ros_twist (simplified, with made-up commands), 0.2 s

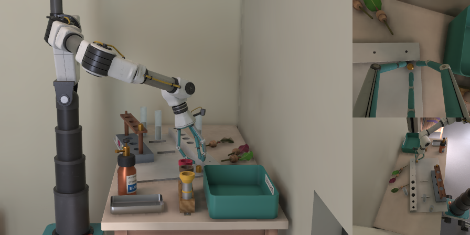R 576 -342 63, 34 -3 -94, -29 -95 -7, 32, tips 0 -22 200, 19 11 199, -19 11 200. Base. Camera 442 -2296 705, 2 97 -24, 100 -2 0

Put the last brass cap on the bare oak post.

twist: {linear: {x: -0.003, y: -0.001, z: -0.065}, angular: {x: 0.29, y: -0.05, z: 0.06}}
gripper: {position: 0.032}
thumb: {thumb_x: 0.000, thumb_y: 0.000, thumb_z: 0.000}
index: {index_x: 0.000, index_y: 0.000, index_z: 0.000}
middle: {middle_x: 0.000, middle_y: 0.000, middle_z: 0.000}
cmd_vel: {linear: {x: 0.000, y: 0.000}, angular: {z: 0.00}}
